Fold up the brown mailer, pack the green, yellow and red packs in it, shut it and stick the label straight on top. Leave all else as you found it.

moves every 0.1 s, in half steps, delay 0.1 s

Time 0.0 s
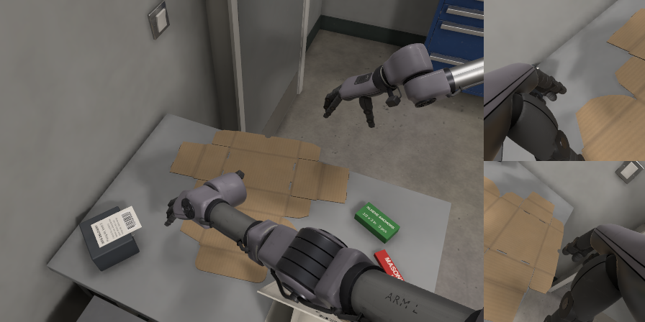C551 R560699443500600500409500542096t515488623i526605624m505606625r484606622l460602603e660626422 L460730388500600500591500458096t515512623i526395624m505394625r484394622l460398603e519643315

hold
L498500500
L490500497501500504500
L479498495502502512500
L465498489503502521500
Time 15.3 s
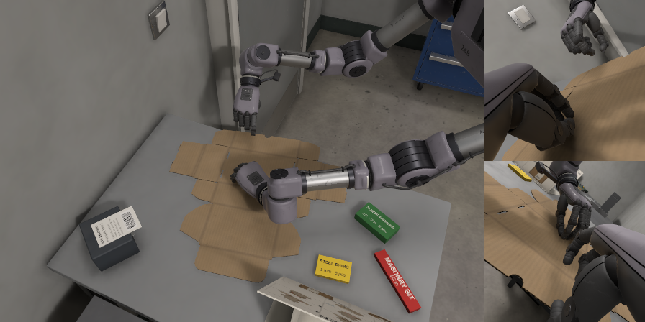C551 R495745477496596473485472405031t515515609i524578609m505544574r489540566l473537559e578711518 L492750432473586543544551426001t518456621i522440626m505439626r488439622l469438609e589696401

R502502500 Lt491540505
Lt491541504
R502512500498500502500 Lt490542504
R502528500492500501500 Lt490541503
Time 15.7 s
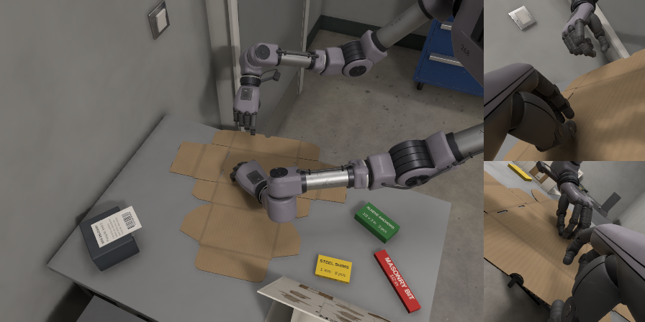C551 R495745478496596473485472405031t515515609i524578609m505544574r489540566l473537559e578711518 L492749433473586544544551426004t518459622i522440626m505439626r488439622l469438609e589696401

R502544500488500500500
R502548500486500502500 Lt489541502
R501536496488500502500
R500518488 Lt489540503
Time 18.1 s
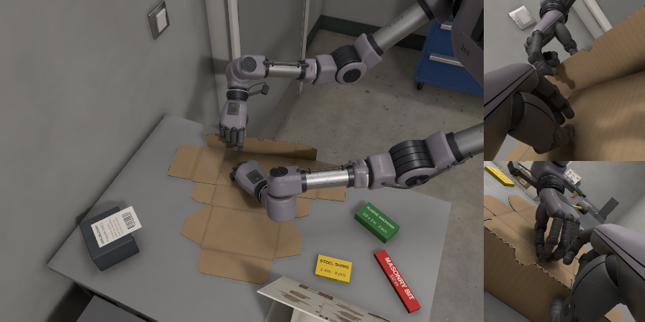C551 R485739454495595468487468406030t517516608i524578609m505544574r489540566l473537559e568702500 L492749433473586543544551426007t514462622i522440626m505439626r488439622l469438609e589696401

R490516460481500503500
R494520471488500502500t498501500 Lt495539503
R498522475494500501500t498500500
R499522478 Lt496538502
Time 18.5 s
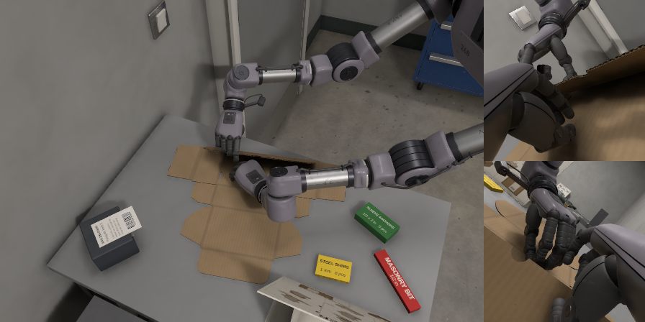C551 R482742447494591459487458410029t516516608i524578609m505544574r489540566l473537559e565698498 L491748433473586543544551426007t515462623i522440626m505439626r488439622l469438609e589696401

R503526478
R505528479 Lt496537502
Rt496499500 Lt497535503
Rt496498501
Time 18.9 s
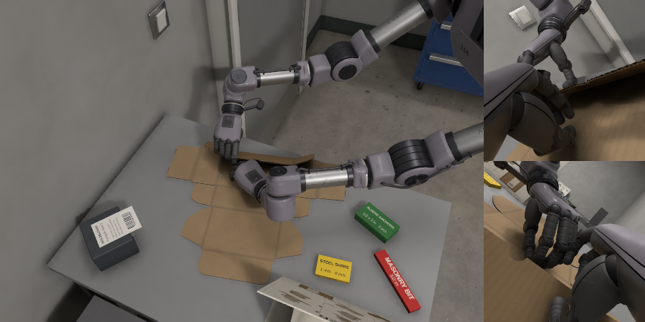C551 R481743445493591460487459410029t517517607i524578609m505544574r489540566l473537559e563696496 L491748433473586543544551426009t514463622i522440626m505439626r488439622l469438609e589696401

Rt495498501 Lt498535503
Rt495497501
Rt494497501
R512506498498498500500
R517480521504498499500t494497501 Lt499536504
R522466544510500498500t495498501
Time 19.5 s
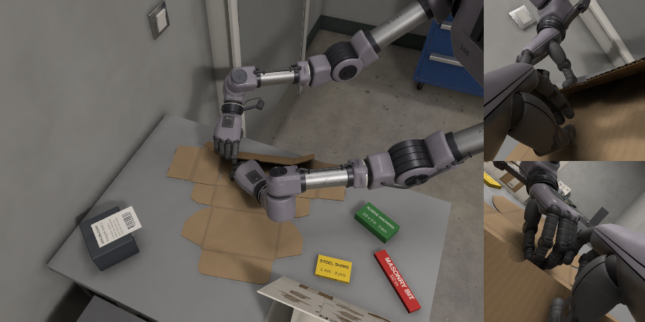C551 R481743445494591460487460409030t516516608i524578609m505544574r489540566l473537559e564697496 L491749432473586543544551426008t515463622i522440626m505439626r488439622l469438609e589696401

R524472554515500496500 Lt498538504
R528490555519500495500t500500501
R528506553525500496500t502501500 Lt498539503
R527504551523500495500t503501500 L519520505
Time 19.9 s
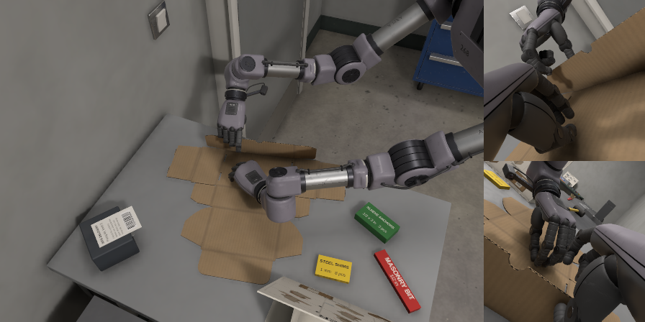C551 R485737455495595470486469406033t511513609i524578609m505544574r489540566l473537559e568702500 L491748432473586543544551426008t516462623i522440626m505439626r488439622l469438609e589696401

R522484540515498496500t503502499 L519492505
R521466536509498497500t503501499 L518458501
R518460529504500499500 L513428496t500527499
R511468520504500499500 L504426499t500501499
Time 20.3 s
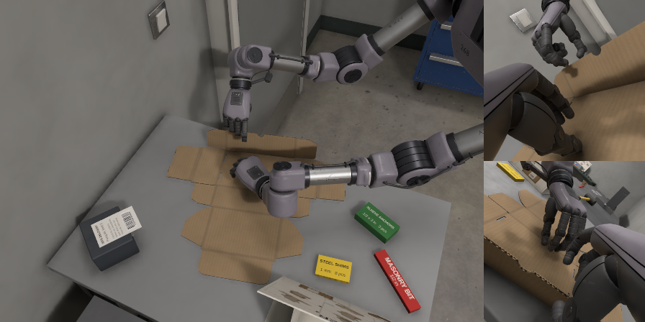C551 R489734464497598481486481403031t514515609i524578609m505544574r489540566l473537559e570705503 L493744433474587543545550426034t514489627i522440626m505439626r488439622l469438609e592700404

R500482510 L498456502t501476499
Lt501471499
R502504500 Lt501477498
hold
